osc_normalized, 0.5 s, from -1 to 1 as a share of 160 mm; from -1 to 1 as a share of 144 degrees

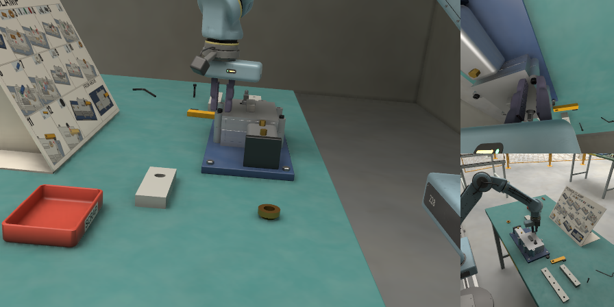R 616 -84 90, 0 0 -100, 99 -13 0, 16. Base. Camera 571 902 317, 1 -95 -31, -100 -4 8

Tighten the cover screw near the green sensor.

[-0.019, 0.042, 0.001, 0.000, -0.001, 0.441, 0.57, 0.000, 0.000, 0.000]
